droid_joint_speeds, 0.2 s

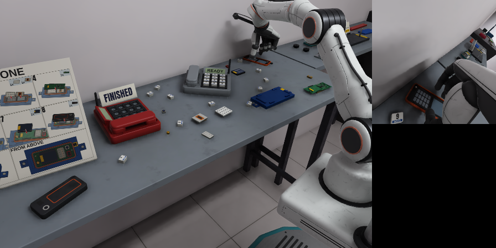R joints 30 49 54 -51 64 51, 724 -477 22, 6 0 -100, 14 -99 1, 32, tips 22 29 160, 22 104 161, 9 62 106, -14 57 94, -30 56 84. Torso joints 385. Base. Camera -55 822 616, 57 -59 -56, -71 -71 2

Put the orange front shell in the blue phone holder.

[0.00, 0.04, -0.02, 0.00, -0.02, 0.03, 0.76, 0.000, 0.000, 0.000, 0.000, 0.000, 0.000, 0.000, 0.000, 0.000, 0.000, 0.000, 0.000, 0.000, 0.000, 0.000, 0.000, 0.000, 0.000, 0.00]
